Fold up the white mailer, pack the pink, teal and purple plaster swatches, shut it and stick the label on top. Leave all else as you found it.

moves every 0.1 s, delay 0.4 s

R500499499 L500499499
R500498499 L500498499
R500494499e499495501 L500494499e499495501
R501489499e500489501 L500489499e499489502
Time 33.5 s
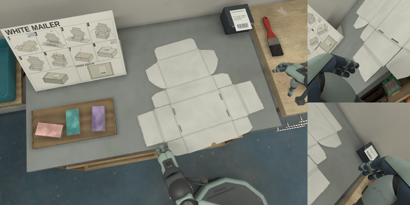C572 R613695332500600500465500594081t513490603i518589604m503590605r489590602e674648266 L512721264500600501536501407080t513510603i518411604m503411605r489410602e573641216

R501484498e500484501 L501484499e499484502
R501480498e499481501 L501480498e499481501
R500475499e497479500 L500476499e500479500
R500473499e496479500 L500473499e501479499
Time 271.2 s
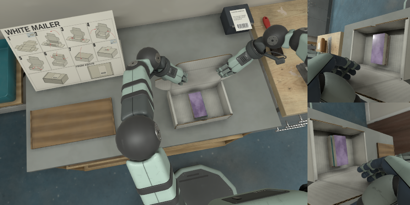C572 R570702350493594534424517437078t513494605i518585605m503584606r489585603e611621296 L512701337493594533405483526077t512506605i518416605m503416605r489416602e491620267

R500496490499518507500t502520503i500489502m500495500 L504496491501482494500t502476501i500512501m500507500
R499496492499518507500t503532501i499483502m500491500 L505496493501482494500t502480500i500509500m500506500r499504500
R497496492499518506500t503531500i499485501m500492500 L507497494502482494500t502485498i500507499m500505500r499505500
R495497492499518506500t502525496i500488499m500493499r499497500 L509497495502483494500i500505499m500504500r499506500
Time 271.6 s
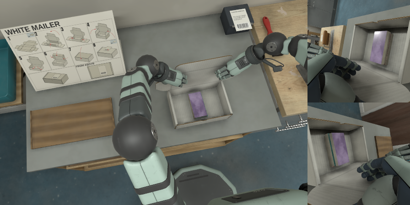C572 R570706348494594533415512448077t511494604i518584605m503584606r491585602e611619295 L513705335493594533402488513072t511502605i518419606m503417605r490415602e489619266

R493496492499518507500t502518494i500488497m500491499r499495500 L510496495502483494500t502486495i500514497m500514499r499507500e493497492
R491496493500518507500t503524489i500478493m501475497r499492500 L510495496502482493500i500513497m500516498r499508500
R490496492500518506500t503517493i500484496m500482499 L511496496502482493500t502490497i500509498m500512499
R490496493499518506500t501500499i501500500m500494500r499496500 L512496498502482494500t502503500i500496500m500500501r499502500
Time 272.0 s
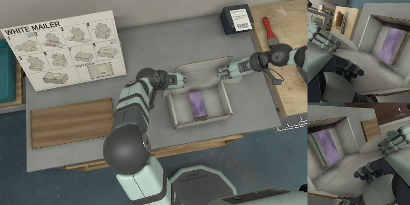C572 R570704344493594533404503473042t512517607i517568607m503576606r491580602e614613290 L515704332493594533401497485041t512482606i517432607m503424605r490421602e486615260

R487496494499517507500t500486503i500511502m500504501r499492500 L515496500501483494500t501508501i500493501m500498501r499505500
R482497495499516507500t500478503i500517502m500511501r500494500 L519497503501484494500t501513501i500488501m500493500r500502500
R483498497499513505500t500477502i500516502m500511501r500499500 L518498504502487495500t501512501i500490501m500494500r500500501
R490499498t501482501i500511501r500502500 L510499502501493498500t502509500r500497500
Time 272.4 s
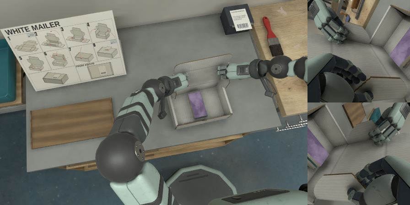C572 R567703342494594534400493500003t513536601i517548602m504556604r490573602e613609286 L518703331493594533409508460019t511474603i517445604m503440604r490429602e484613256

Rt502488499 Lt503505500
Lt503501500m500499500
Rt502498500i500499500m500499500 Lr500499500
Rt501513500i500494499m500497499r500496500 Lt501492500i500503500m500502500r500504500
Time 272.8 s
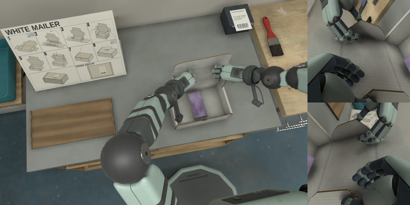C572 R561702340493594534404484524038t512514604i517564605m503565605r490567602e609607283 L525702332493594534422516440043t511490604i518434605m503434605r490433602e487611257

Rt501525499i500488499m500494499r500494500 Lt501484499i500507499m500504499r500506500
Rt502536494i500484497m500491498 L501500499t501477498i500511499m500506499
Rt500501500i500506500m500503500r500504500 Lt501499500i500497500m500498500r500497500
Rt500494501i500508501m500503501r500502500 Lt501502501i500497501m500499501r500498500
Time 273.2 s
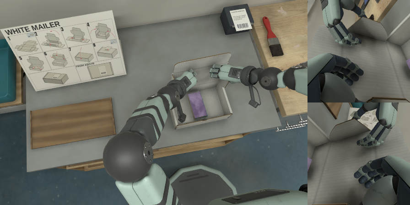C572 R560702340493594534404484525055t512501604i517569606m503568605r490569602e609607283 L525702332493594534423516438052t512496604i518431605m503431605r490431602e488611257

R509497496500498499500t499483502i500510501m500505501r500503500 L494498494500502501500t500510501i500492501m500495501r500495500
R522495493501495498500t499486500i500507500m500505500r500504500 L484495486500505502500t500504500i500497500
R525484486500496500500t500486499i500508500m500507500r500507500 L481485477499505501500t500503500i500497500r500497500
R521469479499500502500t500492500i500506500r500507500 L485474470498502499500t500505500i500495500m500495500r500495500
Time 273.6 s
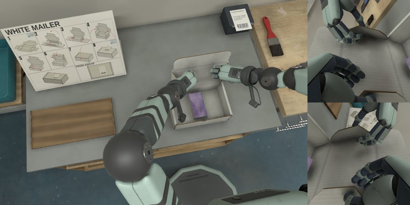C572 R560703340493594534404484525021t513525602i517557604m503562604r490564602e609607283 L526702332493594534423516438031t512481604i518439605m503436604r490436602e488611257

R513466480498506506500t500499500r500504500 L486475472495498496500t500505500
R505472490496511510500m500501500r500501500 L485486481492495492500t500501500i500500499m500500499r500499500
R498481502495513512500i500499500r500499500 L483498493489494490500t500501500i500499500m500499500r500499500
R495486508494513512500t501506500i500496500m500498500r500498500 L481504501488493489500i500499500m500501500r500501500
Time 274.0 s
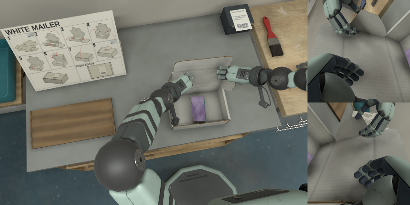C572 R567699337492594533403485520053t512505604i518570605m503570605r490570602e615604280 L520699327493594533419515443046t513490605i518431606m503431605r490431602e483609251

R495488509494513512500t501503500i500498500 L482506502488493489500i500499500r500499500
R495487506495513513500t501506500i500497500r500497500 L484506499489493489500i500499500r500501500
R496485502496513513500t500511500i500494500m500496500 L484505496489493489500
R496485502496513512500t500503500i500498500m500499500r500497500 L484504496490493489500t500493500i500503500m500502500r500502500
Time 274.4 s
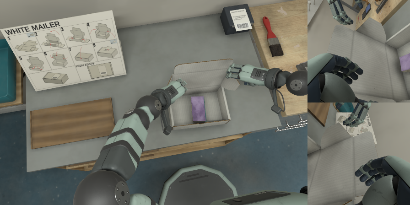C572 R570687332484594530410474534057t512503604i518573605m503573605r490574602e622598272 L514692318502597523425517437051t513493605i518429605m503429605r490428602e477607240

R495487504495513512500t500506500i500496500m500497500 L484505497490493489500t500500499i500501500
R495488506495513513500t500498500i500501500r500498500 L483506499489493489500t500500499i500499500m500501500r500502500
R495488507495514513500 L483507500488493489500t500494500i500504500m500503500
R495487506495514512500 L484507499489493489500t500498500i500501500m500501500
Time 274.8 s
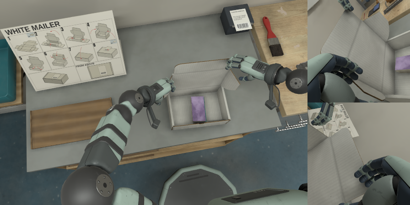C572 R567681335472592527425461554047t513510604i517569605m503570605r490571602e624597270 L507696318518598507435517426053t512494605i518427606m503429605r490428602e470612240

R495487504496513512500 L484506498490493489500t500498500i500500499r500501500
R494487504496513513500 L484505497489493489500i500500499m500501500
R490491505495513513500 L484506498489493489500m500501500r500502500
R486496507495512512500 L484507499489493489500t500495500i500503501m500502500r500502500
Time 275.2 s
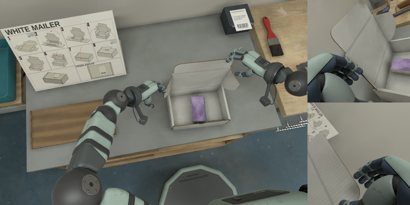C572 R564676338460588526446454571042t513512604i517567605m503568605r490569602e624596269 L499698317535593493446514417049t512491604i518428606m503430605r490430602e463620240

R480505507496509508500t500504500i500496500m500496500r500496500 L484507499489493489500t500499500i500502501
R476513505498504504500t500505500i500497500m500499500 L484507498489493489500t500497500i500502500r500501500
R482512502t501515498i500492499m500496499 L489505498492495492500t500501500i500502500
R494506500t500501500i500499500m500498500 L497501498
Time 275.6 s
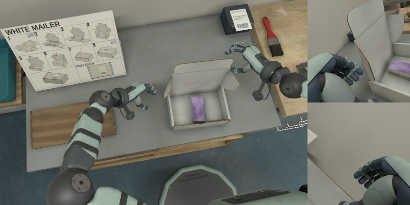C572 R560670341449581529471452583044t513511604i518567605m503568605r490568602e620595266 L492701316552584483458508410045t512489604i518430605m503432605r490431602e457628240

R502500499t500507499i500495500m500496500
Rt499494501i500502501m500500501
hold
Ri500503500
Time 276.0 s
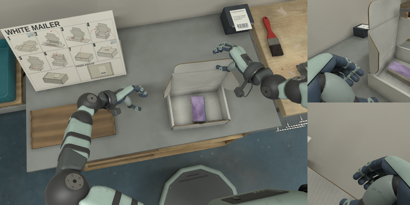C572 R550674343445578531482453586035t513517604i517563605m503565605r490565602e610598269 L485704315567571477467500405041t513487604i518433605m503433605r490433602e453637240

hold
L500499499
hold
hold
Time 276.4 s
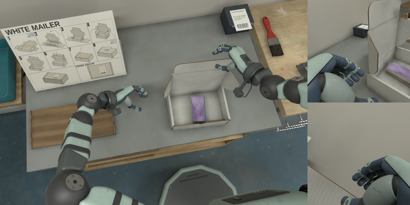C572 R550674343445578531482453586033t513517604i517562606m503563605r490565602e610598270 L486704315567571477468500405041t512487604i518433605m503433605r490433602e453637240

hold
hold
R496505499500503500500t500503500i500498500m500497500r500498500
R491510498500506500500t500506500i500495500m500494500r500495500
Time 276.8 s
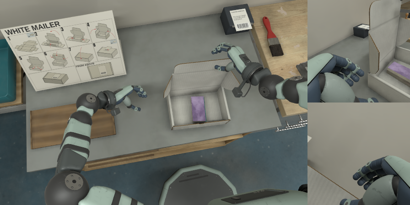C572 R550675343445578531482453586036t512515605i518564605m503564606r490565602e609598270 L486704315567571477468500405041t512487604i518433605m503433605r490433602e453637240

R490511498500505500500
R492509499500504500500t500505500i500495500m500494500r500495500
R496507501t500504500i500495500m500494500r500495500
R498505502t500504500i500495500r500495500e497506509
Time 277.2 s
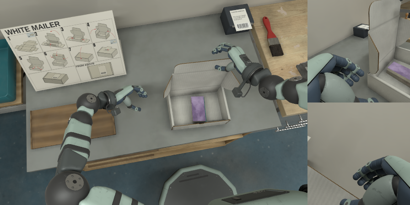C572 R549675343446578532483453587035t512515605i517564605m503563606r490564602e608598269 L486704315567571477468500405041t512487604i518433605m503433605r490433602e453637240

R500503501t500501500i500499500m500499500r500495500e501504508 L502499499500500500500
Rt501508498i500496499m500497499r500497500e500502504 L502499499
Rt500501500i500499500m500499500r500499500
Rt500502500i500499500m500499500r500498500
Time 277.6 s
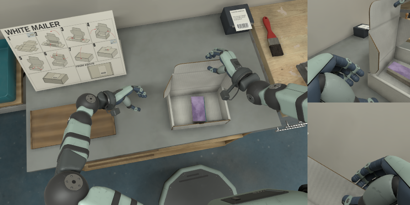C572 R545680343448578535488453588022t512522605i517557605m503556606r490558602e600600270 L485704315567571477468500405041t512487604i518433605m503433605r490433602e453637240

Rt501509498i500495499m500497499r500495500
Rt500501500i500498500m500497500r500497500
Rt500503500i500496500m500495500r500495500
Ri500498501m500496500r500495500
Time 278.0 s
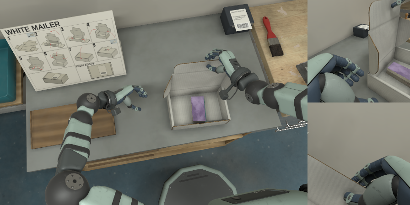C572 R545681344448578535489453588013t513527604i517553605m503552605r490554602e600601271 L486704315567571477467500405041t512487604i518433605m503433605r490433602e453637240

Rt499502501i500496501m500495500r500495500
Rt499503500i500496500m500495500r500495500
Rt500504500i500494500m500495500r500496500
Rt500504499i500495499m500499500r500496500e502502504
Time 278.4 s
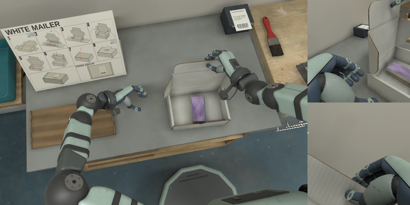C572 R545681344448578535488453588008t513529604i517551605m503550605r490550602e600601271 L486704315567571477468500405041t512487604i518433605m503433605r490433602e453637240

Rt501514495i499491496m500498498e515503512
Rt503524489i499486493m500495497e529507522
Rt504527486i499485492m501494496e534511526
Ri499484493m501493496r500498499e533515525
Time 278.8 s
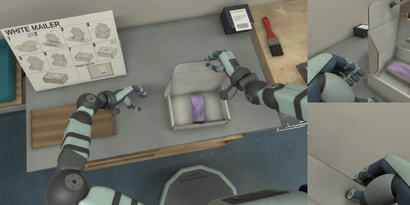C572 R545681344448578535488453588002t513531605i518547606m503544606r490544602e600601271 L486704315567571477468500405041t512487604i518433605m503433605r490433602e453637240

Rt503524488r501495497e532518525
R501498499501500500500e530521524
Rt500524488e527523523
Re525526521
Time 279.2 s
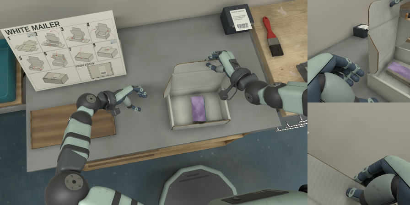C572 R545681344448578535488454588000t513534604i518546605m503543605r490542603e611603279 L486704315567571477468500405041t512487604i518433605m503433605r490433602e453637240

Re523528520
Re520529518
Ri494484492m500494497r500497498e518530517
Re515531515
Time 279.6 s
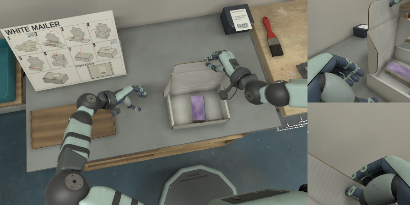C572 R545681344448578535488453588000t515534604i522545605m504543604r490541602e625612289 L486704315567571477468500405041t512487604i518433605m503433605r490433602e453637240

R502500491506501501500e508524511
R504503480514501502500
R503505475518500502500
R502509476518499502500
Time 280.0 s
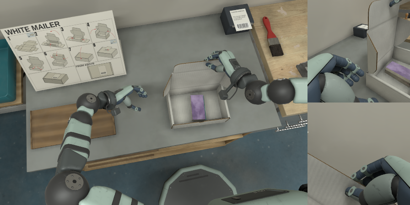C572 R545681344448578535488453588000t515534604i522545605m504543604r490541602e634624297 L486704315567571477468500405041t512487604i518433605m503433605r490433602e453637239

R501514479517499502500i495483491r501496498
R503518483517501501500
R503523487517501500500i495481490m500493496
R502528490517501501500t501522488i496483492r501496498
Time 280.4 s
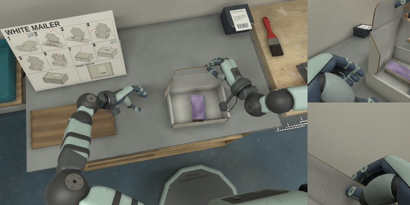C572 R546681338447570548490439578000t515534604i521545605m504543605r489541602e635631301 L486704315567571477468500405041t512487604i518433605m503433605r490433602e453637239

R502533494517500501500
R502537498516500501500t500517491i498483493m500490495r502494497
R502528500511500501500t500509496i501492497m500494497r501494498
R502515499t502504499i501503501m500499500r500496499
